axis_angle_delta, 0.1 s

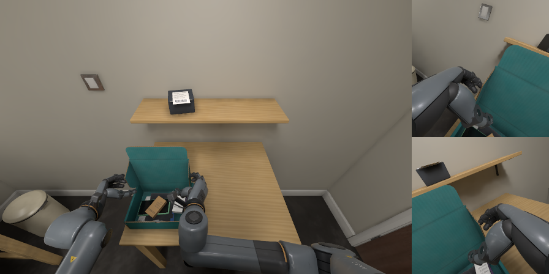R 458 79 983, 56 58 -59, 71 -70 -2, 60, tips 16 9 123, 27 86 125, 6 85 125, -16 85 121. L 455 303 977, 56 -57 -60, -70 -71 3, 61, tips 17 -8 124, 27 -86 125, 6 -85 124, -16 -85 121. Base. Head 0 42. Camera 134 0 1520, 74 0 -67, 0 -100 0

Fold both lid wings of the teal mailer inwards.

right position: -0.2 0.2 -0.1; rotation: -0.13 0.00 0.99 4.0; gripper: 5.9; thumb: 0.0 0.1 0.0; index: 0.0 -0.3 0.0; middle: 0.0 0.0 0.0; ring: 0.0 0.0 0.0
left position: -0.2 -0.1 0.1; rotation: 0.12 0.00 -0.99 4.0; gripper: 5.9; thumb: 0.0 -0.1 0.0; index: 0.0 0.3 0.0; middle: 0.0 0.0 0.0; ring: 0.0 0.0 0.0
base: 0.0 0.0 0.0
head: -0.1 0.0
